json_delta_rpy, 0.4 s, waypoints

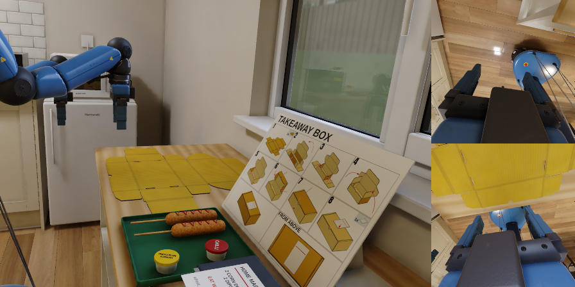R 494 22 173, 0 0 -100, 0 -100 0, 94. L 307 444 93, 0 0 -100, 0 -100 0, 94. Base. Camera 373 -1097 417, 37 89 -26, 93 -36 7

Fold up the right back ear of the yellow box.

{"right": {"position": {"x": 9.9, "y": -12.9, "z": -5.3}, "rotation": {"roll": 0.0, "pitch": -1.0, "yaw": 0.0}, "grip": 0.88}, "left": {"position": {"x": 18.9, "y": -12.9, "z": -0.3}, "rotation": {"roll": 0.0, "pitch": -1.0, "yaw": 0.0}, "grip": 0.89}, "base": {"forward": 0.0, "left": -0.1, "turn_left": 0.0}}
